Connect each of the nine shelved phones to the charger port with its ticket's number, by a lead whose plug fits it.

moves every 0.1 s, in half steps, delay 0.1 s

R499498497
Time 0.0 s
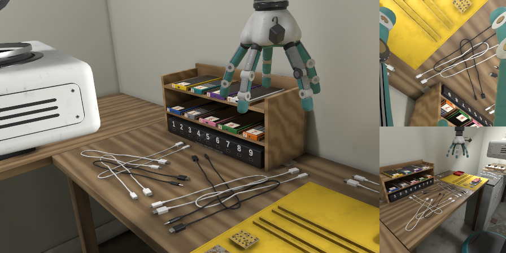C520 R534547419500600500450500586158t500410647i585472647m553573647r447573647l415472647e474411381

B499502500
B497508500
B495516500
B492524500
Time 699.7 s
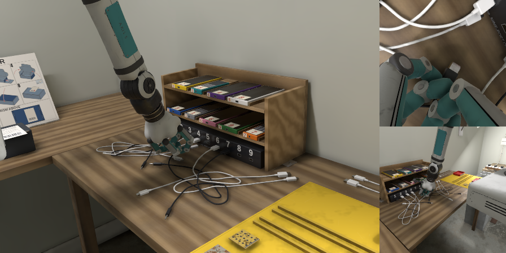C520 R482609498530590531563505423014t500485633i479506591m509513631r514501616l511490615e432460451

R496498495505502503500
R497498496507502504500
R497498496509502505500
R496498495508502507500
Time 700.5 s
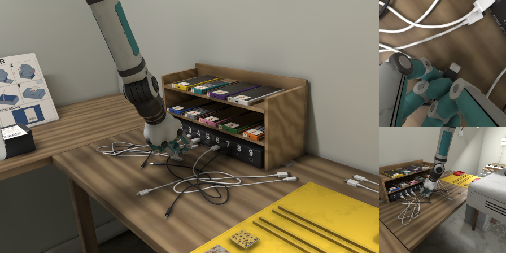C520 R481609498523589539560518422014t500485633i479506591m509513631r514501616l511490615e434460448

hold
hold
hold
R498506499500498496500
R498512499498496492500
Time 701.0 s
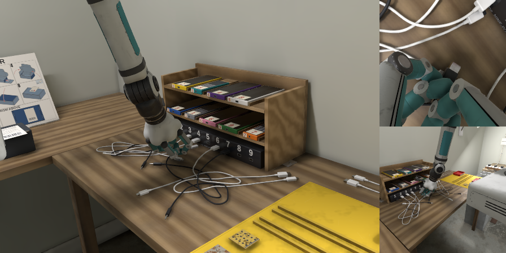C520 R481610498524589539560518422014t500485633i479506591m509513631r514501616l511490615e435460449

R499514497497496494500
R499512497
R499506497
hold
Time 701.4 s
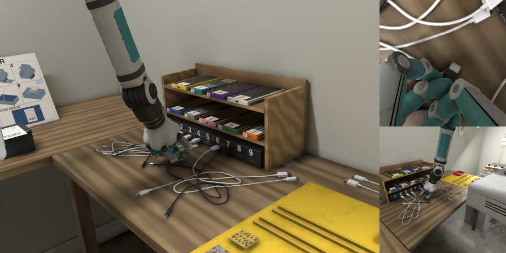C520 R481613498526589538562515423014t500485633i479506591m509513631r514501616l511490615e435462450

hold
Rr500498499l501502499
Rt500502499
hold
Rl501502499
hold
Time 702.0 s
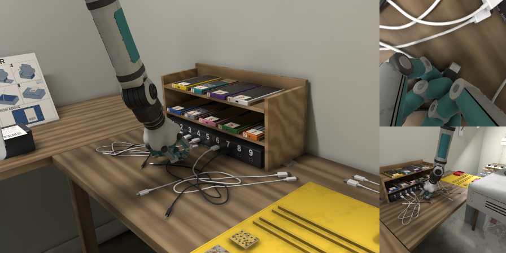C520 R481613498526589538562515423014t500485634i479506591m509513631r514501617l510489616e435462450

hold
Rt500499500m500499500
Rm501501501
Rm501501501
Rt500499500m501501501
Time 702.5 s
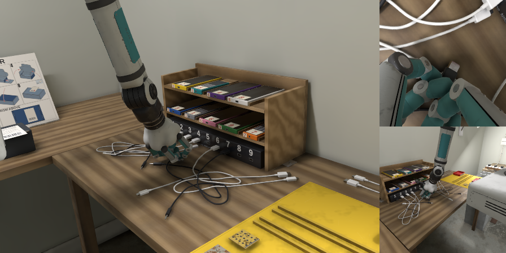C520 R481613498526589538562515423015t500484634i479506592m510514633r514501617l510489616e435462450

Rm501501501r500498498
Rt500499500m501501501
Rt500499500m501501501
Rm501501501
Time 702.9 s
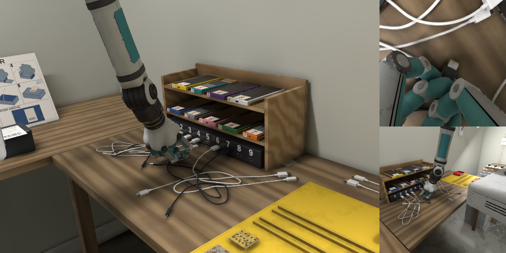C520 R481613498526589538562515423017t500483634i479506592m511515634r514501617l510489616e435462450

Rt500499500m501501501
Rt500499500m501501501r500498499
Rm501501501
Rt500499500m501501501
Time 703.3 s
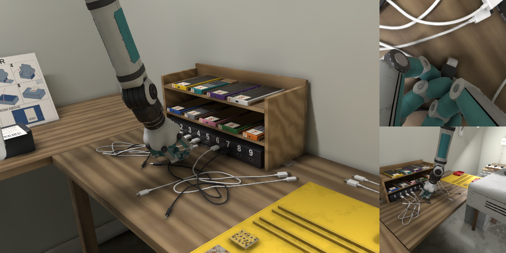C520 R481613498526589538562515423018t500482634i479506592m511516635r514501617l510489616e435462450

Rt500499500m501501501
Rt500499500m501501501
Rt500486504m506509507r497486485l506513486
R499492497t500481504m509513507r497485483l506515484
